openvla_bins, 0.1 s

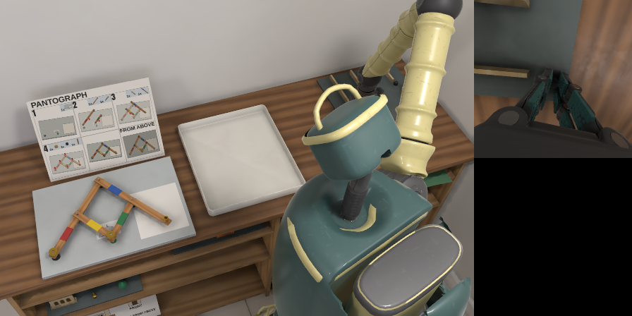R 475 -153 2013, -1 63 78, 13 77 -62, 14. Base. Camera 1497, 1 -63 -78

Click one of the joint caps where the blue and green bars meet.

128 126 126 128 128 128 20 128 128 128
